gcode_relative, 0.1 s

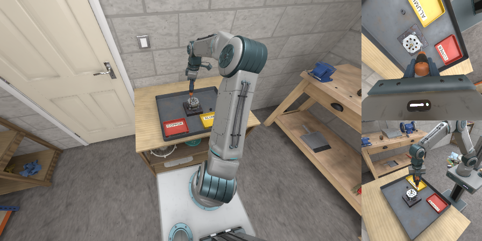R 621 -73 271, -1 1 -100, -90 45 1, 31. Base. Camera -4 134 756, 60 -13 -79, -21 -98 0

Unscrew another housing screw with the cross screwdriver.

G91 G1 X-0.1 Y-0.5 Z-0.2 A0.1 B0.0 C-12.8 S0.1
